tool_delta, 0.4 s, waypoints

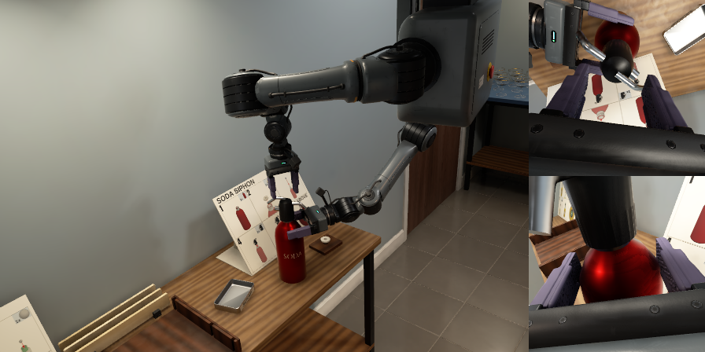R -10 789 1256, -97 8 -21, -21 0 98, 87. L -8 657 1257, 0 100 0, -96 0 -29, 63. Base. Camera 1768, -5 43 90, 99 11 0

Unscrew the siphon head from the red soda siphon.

R500500500500500500490 L500500500500500595500 B500500500
